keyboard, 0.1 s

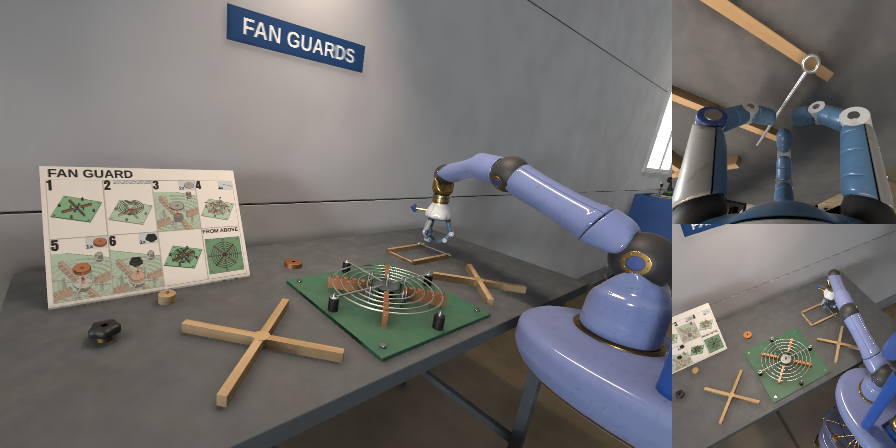R 403 351 1231, 1 100 -1, 81 0 59, 20, tips 0 -18 133, 15 9 133, -15 9 133. Base. Camera 395, 3 25 97, 99 -10 0

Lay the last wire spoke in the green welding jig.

> a1 f8 x1
